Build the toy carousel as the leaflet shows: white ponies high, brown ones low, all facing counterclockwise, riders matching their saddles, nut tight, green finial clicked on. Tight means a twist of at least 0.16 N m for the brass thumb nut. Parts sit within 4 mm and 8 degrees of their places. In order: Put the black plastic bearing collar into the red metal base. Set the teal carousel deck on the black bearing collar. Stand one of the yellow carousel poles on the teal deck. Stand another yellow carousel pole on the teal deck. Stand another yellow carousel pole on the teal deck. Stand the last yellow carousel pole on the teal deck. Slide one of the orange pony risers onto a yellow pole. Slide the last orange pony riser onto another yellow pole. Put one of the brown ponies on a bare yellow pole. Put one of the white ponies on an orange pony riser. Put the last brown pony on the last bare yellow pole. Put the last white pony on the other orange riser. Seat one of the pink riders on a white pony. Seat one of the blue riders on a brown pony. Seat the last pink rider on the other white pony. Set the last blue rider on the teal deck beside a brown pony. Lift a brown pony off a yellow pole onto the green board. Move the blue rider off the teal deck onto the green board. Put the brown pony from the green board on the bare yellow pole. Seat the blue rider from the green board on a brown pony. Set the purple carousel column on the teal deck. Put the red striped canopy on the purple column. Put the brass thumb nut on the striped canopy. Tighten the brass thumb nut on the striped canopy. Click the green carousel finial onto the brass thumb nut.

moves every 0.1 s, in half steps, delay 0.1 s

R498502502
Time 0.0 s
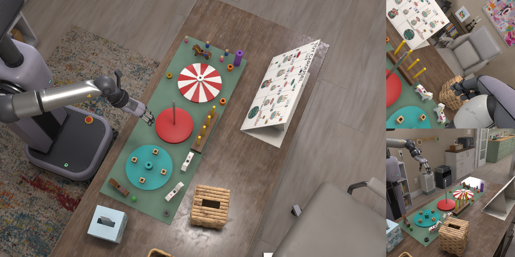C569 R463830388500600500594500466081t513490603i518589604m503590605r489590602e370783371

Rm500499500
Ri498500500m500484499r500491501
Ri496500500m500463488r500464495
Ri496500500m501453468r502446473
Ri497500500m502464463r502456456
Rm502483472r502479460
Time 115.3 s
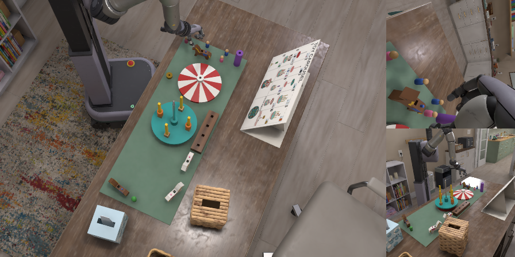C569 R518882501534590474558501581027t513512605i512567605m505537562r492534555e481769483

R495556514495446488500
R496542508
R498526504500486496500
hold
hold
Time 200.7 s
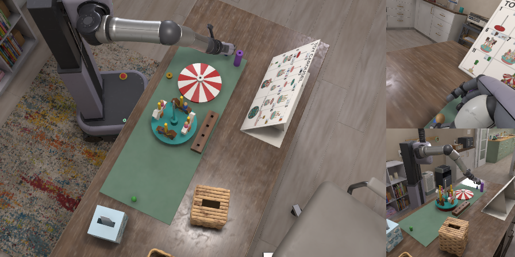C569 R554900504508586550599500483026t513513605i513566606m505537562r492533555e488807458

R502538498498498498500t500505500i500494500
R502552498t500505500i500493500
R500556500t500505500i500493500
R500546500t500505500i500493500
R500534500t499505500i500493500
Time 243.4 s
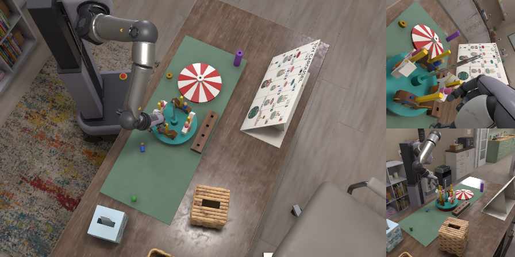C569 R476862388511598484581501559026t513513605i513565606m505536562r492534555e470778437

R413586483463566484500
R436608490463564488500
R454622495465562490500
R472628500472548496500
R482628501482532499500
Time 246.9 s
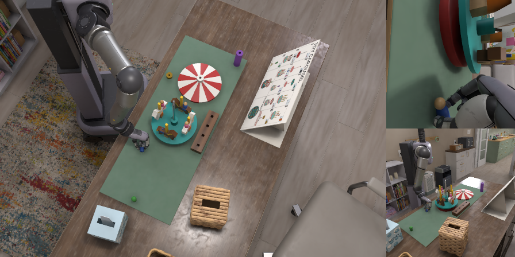C569 R460913384505586450600500509007t513523604i513548605m505536558r492534552e457805409

R506450502518518501500
R510446503534534500500m500500497r500500498
R514448503546546497500
R516446503552554493500e486416527
R518446505555558491500m500501499r500501498e475416523
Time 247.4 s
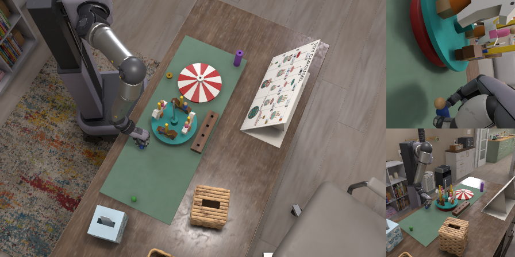C569 R461904384499593463600499495007t513523604i513548605m505537554r492534549e460796414

R520442507557560487500
R521442509555560481500
R521440509553560477500
R521442511552558473500t502512497m500500499r500501499
R521442513550558469500e465450514
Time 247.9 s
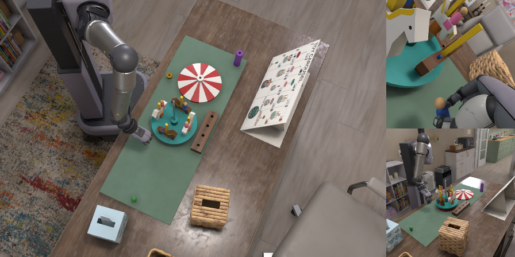C569 R465893387501600500590499457007t513523604i513548605m505538553r492535547e453782416

R523444515548558463500e479462517
R523446517544560461500e499470524
R523446517541560456500e499474522
R523448519537560454500e505476522
R523448519533558450500e507480522
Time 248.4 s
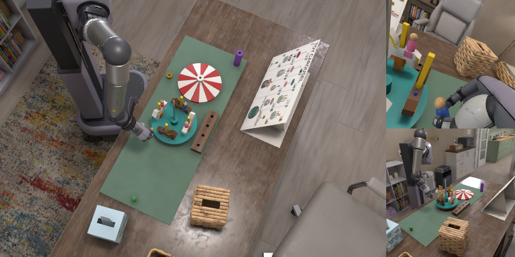C569 R470881390530592526566500425007t513523604i513548605m505538553r492536547e449775419

R523448521529558448500e505482520
R523450523525558445500e507486518
R525450525521558445500e503486514
R528454528515556447500e501490510
R530466530511550451500e506500504
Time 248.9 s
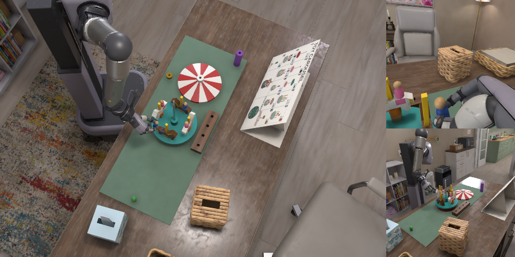C569 R476870394568569522531500405007t513523604i513548605m505538553r492536547e450773421

R525512523506536464500e509534477
R515562517503522478500
R508598506
R502606502
R498580502
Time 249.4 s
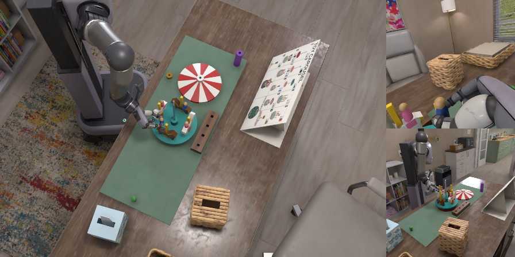C569 R481872397586550507508500400007t513523604i513548605m505538553r492536547e451782415

R498546504
hold
hold
hold
hold
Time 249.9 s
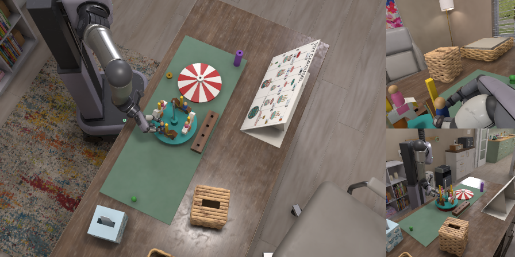C569 R481882397586550507507500400007t513523604i513548605m505538553r492536547e449792408

R500502500498500500500
R502504498496500502500
R502506496
R504508496496500502500
R502512498
R502514500
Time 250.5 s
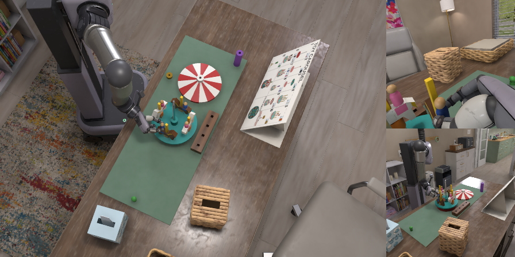C569 R481883396586551506507499400007t513523604i513548605m505538553r492536547e449793408

R500514500
R500514502
R500516502
R500518502
R500516502
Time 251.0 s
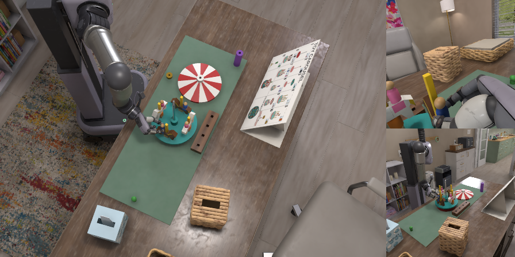C569 R481885396586551505507498400007t513523604i513548605m505538553r492536547e448795407

R500514502
hold
hold
R502504502
hold
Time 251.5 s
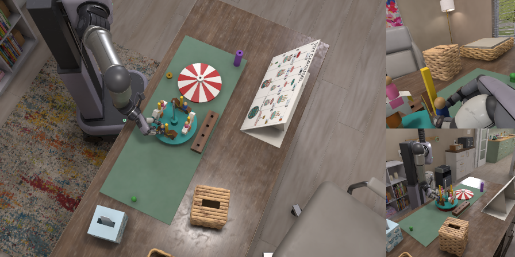C569 R481887396586551505507498400007t513523604i513548605m505538553r492536547e447798406

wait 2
R500502502t500506499i501494499
R500500502t499500500i500499500
Rt500498500i500501500
R500494502t500497500i500503499
R500474502t500497500i499504500
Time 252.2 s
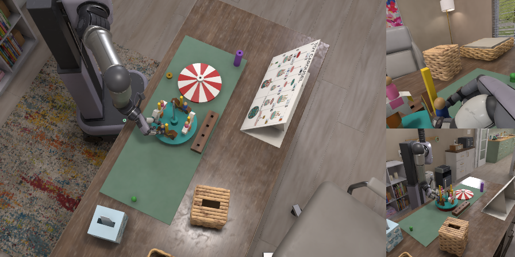C569 R481887396586551505507498400010t513521605i513550606m505538552r492536547e448797406

R500446502t500493500i499512500m500500502r500499502
R502412504t500486500i499518500m500499506r500499504
R502388504t500486500i500518500m500499504r500500505
R500382502t500492500m500500505r500499505
R500392502m500500505r500499504
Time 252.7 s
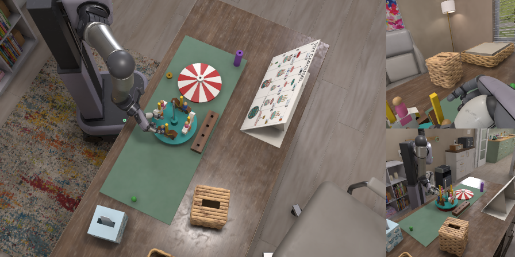C569 R481873396586551506508498400033t513507605i512569606m505537557r492535551e451786413

R498424502r500499504
Rm500500503
hold
hold
hold
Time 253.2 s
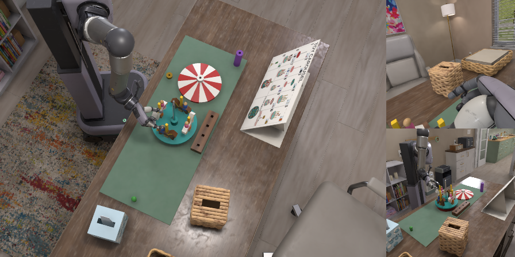C569 R481861396586551505507498400035t513506605i513572606m505537562r492534555e452771424

hold
B499499500
B495492500
B489480500
B483471500
B483472500
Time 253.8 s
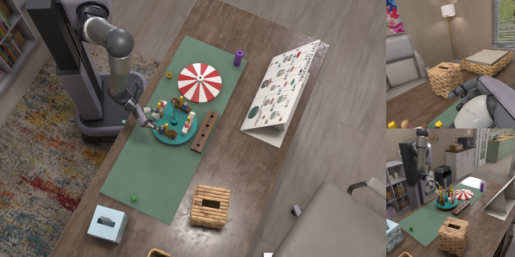C569 R480861394586551505507497400035t513506605i513572606m505537562r492534555e450771421

B490482499
hold
hold
hold
hold
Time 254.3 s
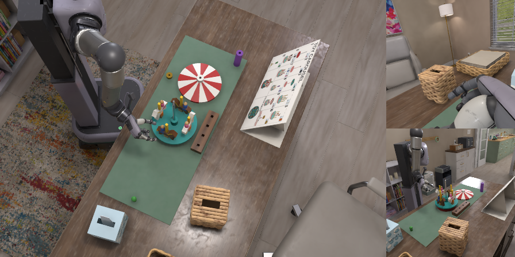C569 R476861384586551505507498400035t513506605i513572606m505537562r492534555e446771412

hold
hold
hold
R502500504
hold
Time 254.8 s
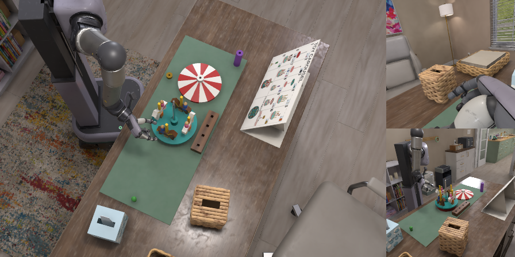C569 R476861384586551505507498400035t513506605i513572606m505537562r492534555e446771412

hold
R502474502500492502500e504466542
R512442507500482506500e515444585
R535408520497468510500e512420629
R562392536497460512500e521424659
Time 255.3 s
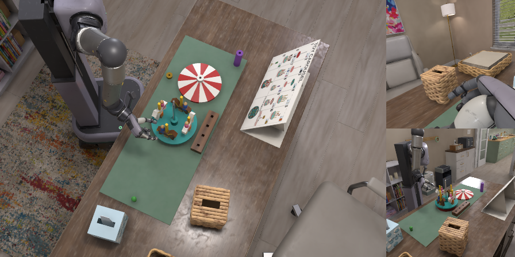C569 R476858384585552508511498401035t513506605i513572606m505537562r492534555e447768416

R597404554497454514500e519440661
R626428568495452516500e518462643
R647460581495450516500e517484611
R659484588493450514500
R661500592493450514500
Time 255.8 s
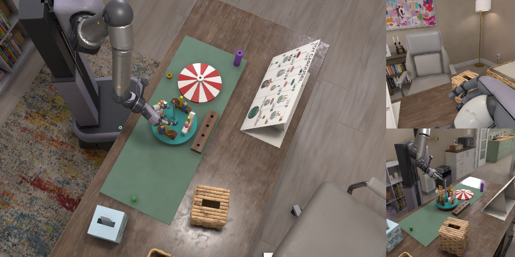C569 R494841395574559531540498408035t513506605i513572606m505537562r492534555e452758443

R663508596491450512500
R658510601491452512500
R652512611491452512500
R641512623489452509500
R632510632489450509500
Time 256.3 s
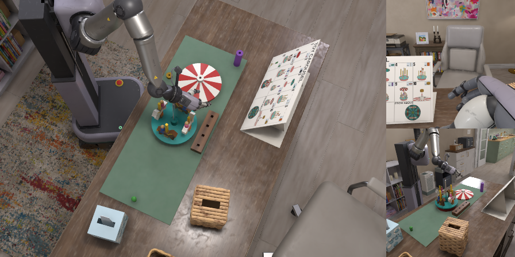C569 R525842414555567550568499426035t513506605i513572606m505537562r492534555e458762452

R620510643488450507500
R607510653488450507500
R593512662488450507500
R580512669488450507500e527536558
R574512673488450505500
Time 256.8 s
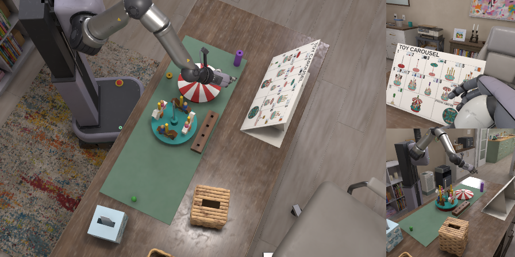C569 R547844441532575559588499453035t513506605i513572606m505537562r492534555e465769459

R568516674486452503500
R566532672486452503500
R562552664486452503500
R556586646486450501500
R545616621488452501500
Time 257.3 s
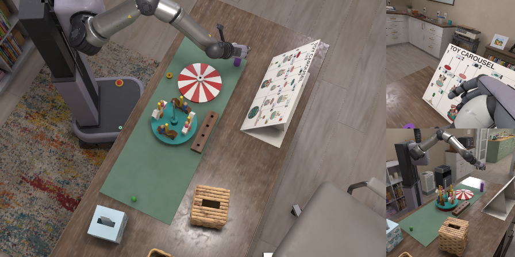C569 R561849474509581558599500485035t513506605i513572606m505537562r492534555e472780470

R529642584490462499500
R517654549494474500500
R507648522496486498500
R500628506
R498588500
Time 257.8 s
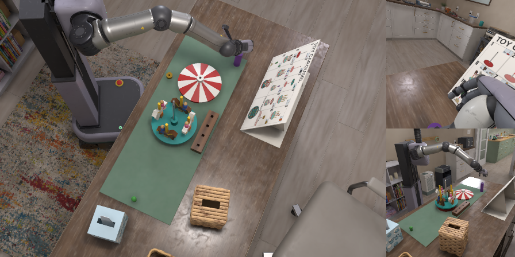C569 R567874491494585553600501509035t513506605i513572606m505537562r492534555e481805470

hold
hold
hold
hold
hold
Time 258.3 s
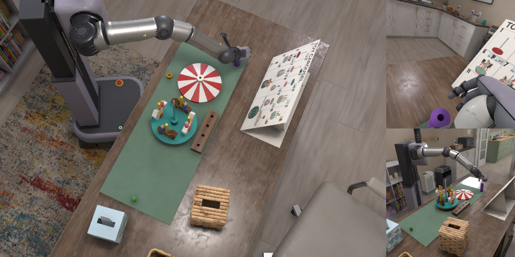C569 R567885491495585553600500510035t513506605i513572606m505537562r492534555e482814468

hold
hold
R498500500
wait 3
R498512502t500504500i500497500
R498524502
R498534502t500504500i500497500
R500536502t500504500i500496500
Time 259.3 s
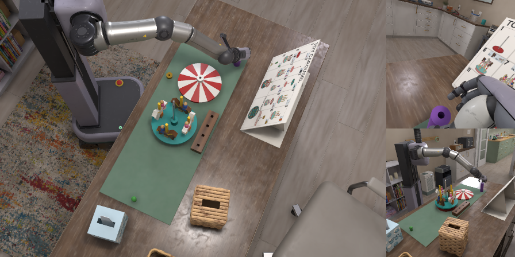C569 R567887491495585553600500510031t513509605i513570606m505537562r492534555e482815468

R500530502t500504500i500496500
R500522502t500504500i500495500
Rt500504500i500495500
Rt500504500i500494500
Rt500504500i500494500
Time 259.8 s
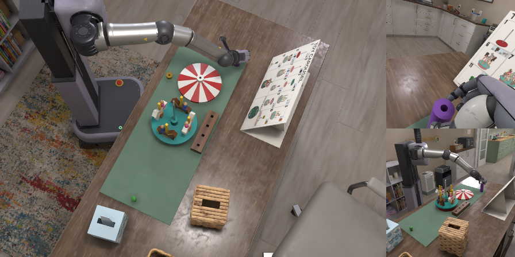C569 R567892491495585553600500510023t513515605i513563606m505537562r492534555e482820467

Rt500504500i500493500
Rt499505500i500493500
Rt499501499i500497499
Rt500507499i501492498m500500499r500500499
Rt501512497i502488496m500500497r500500497
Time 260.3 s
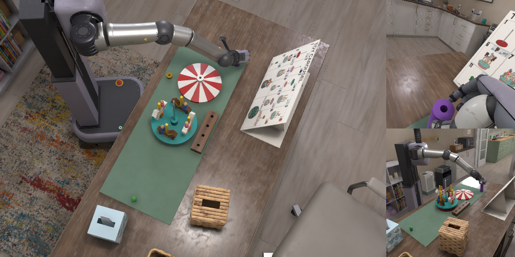C569 R567892491495585553600500510018t512517605i513558606m505537562r492534555e482820467

R498498500t502516497i502486496
R496476498m500500497
R490446491i502486496m500500497r500500498
R472418470500496500500r500500498
R449402447500494500500t501515496m500500497r500500498
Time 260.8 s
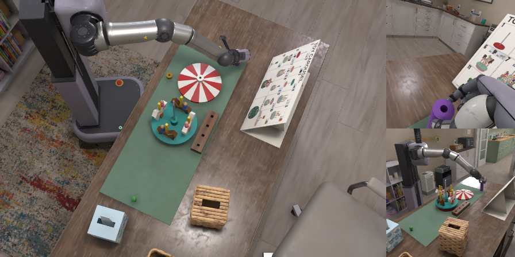C569 R566887490495585553600500510016t513518605i513557605m506537558r492534552e482817468

R424396421500492500500
R409394405500490500500m500500498r500500498
R400398394502488502500m500500498
R396400390502488502500
R394404388502488502500m500501498r500501498e447388453
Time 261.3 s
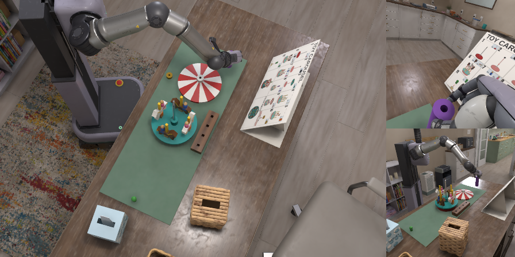C569 R552868474492585552599499515016t513518604i513557605m506537554r492534549e478791465

R394404388500488502500e443398451
R394406388500488502500
R394406388500488502500
R394406388500488502500r500501499
R394406388500488502500
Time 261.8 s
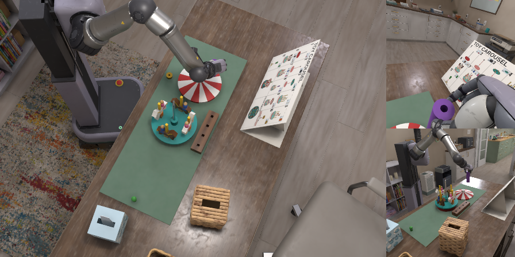C569 R532849452488585552597500522017t513518604i513557605m506538553r492535548e468772456

R395406386500488500500
R395406386500490500500
R395406386500490502500
R395408386500490502500
R396416388500488502500
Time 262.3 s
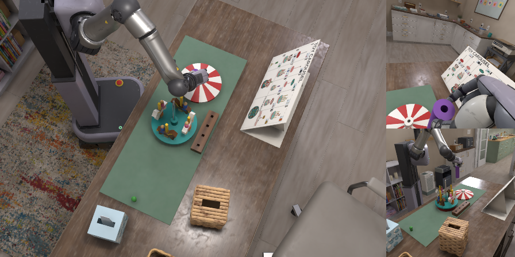C569 R512830430485585551596499529017t513518604i513557605m506538553r492536547e456761448

R400430394500488502500
R415464411e461490446
R434496430500494502500
R458512457500496502500
R479512479
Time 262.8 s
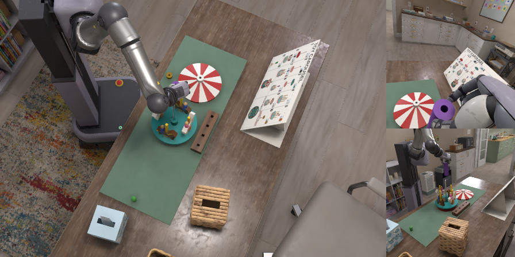C569 R496821411482585550594499535017t513518604i513557605m506538553r492536547e448757438

hold
hold
Rt502515497
hold
hold
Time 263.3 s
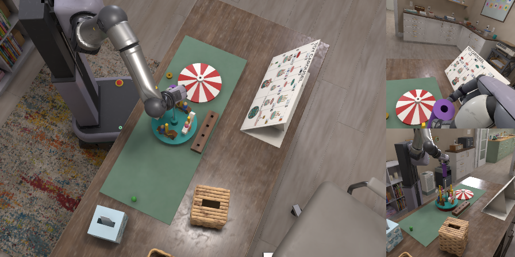C569 R494822409481585550594500535017t513518604i513557605m506538553r492536547e447758435

R500504502498500500500
R500506504496500498500
R500510504
R500512504
R500512504
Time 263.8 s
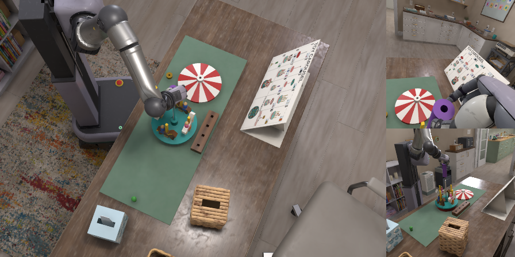C569 R494823410482585549594500535017t513518604i513557605m506538553r492536547e447758435

R500514502
R500518502
R500524502
R500532502
R498540502
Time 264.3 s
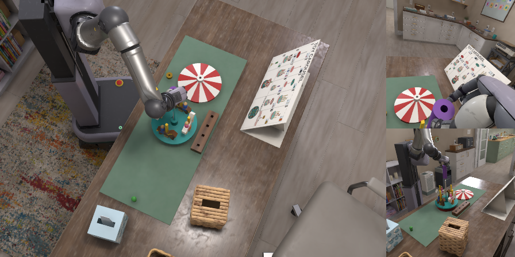C569 R494826410482585549594500535017t513518604i513557605m506538553r492536547e448758435

R498550502
R498560502
R500570502
R500578502e516522475
R500588502e518526469
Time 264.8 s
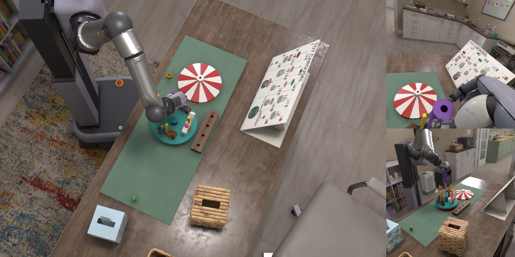C569 R494837410482585549594500535017t513518604i513557605m506538553r492536547e451761432

R498594502e518530467
R498598502e522536465
R498596502e522538467
R498590502e520538469
R498582502e518536473
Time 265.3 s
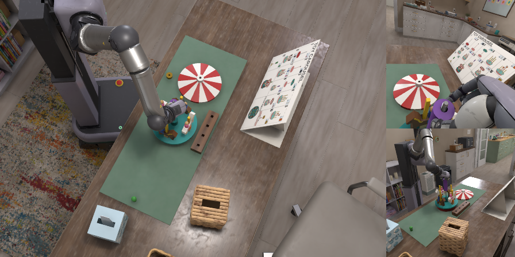C569 R494855410482585549593500536017t513518604i513557605m506538553r492536547e455769425

R500572502e513534477
R500562502e511530481
R500552502e509524483
R498542502
R498534502
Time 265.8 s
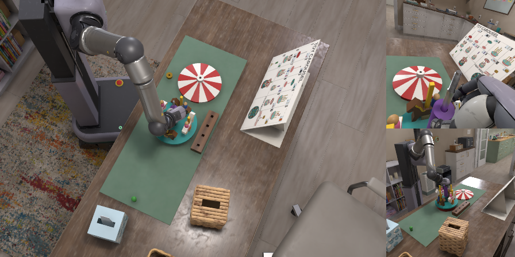C569 R494868410482585549594500535017t513518605i513557605m506538553r492536547e459776420

R498526502
hold
R500508502
hold
hold
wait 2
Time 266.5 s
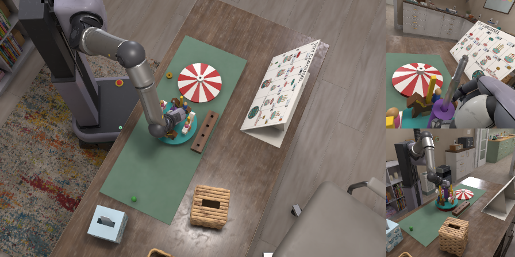C569 R494871410482585549594500535017t514518605i513557605m506538553r492536547e460779418

Rt501508499i500493499
R500500502t499500500i500499500
R500498502t500498500i500501500
R500492502t500497500i501502500
R498472502t500497500i500504500
R498442502t500493500i500509500m500499502r500499502
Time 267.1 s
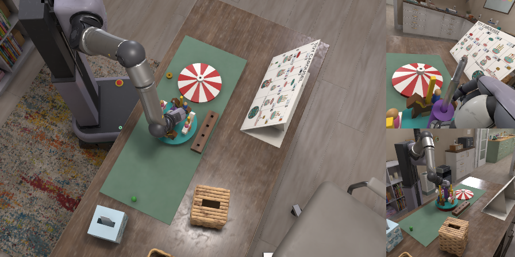C569 R494871410482585549594500535021t513515605i513559606m506538553r492536547e460779418

R500404504t500490500i500513500m500499506r500499504
R502370508498494500500t500492500m500498506r500499504e465424556
R513348525498480498500i500506500m500499506r500499505
R523344549494462498500t499499500m500500504r500499505
R545366587492448498500
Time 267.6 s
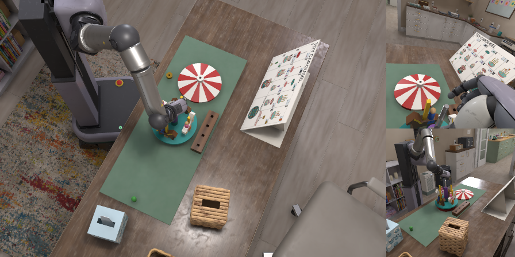C569 R495849411480586547592499540036t513506605i513572606m506536560r492534552e456768426

R561398620492438496500m500501502
R575440647492432496500r500500501e521490583
R583474659492430494500
R582506665494430494500
R583530663494430492500
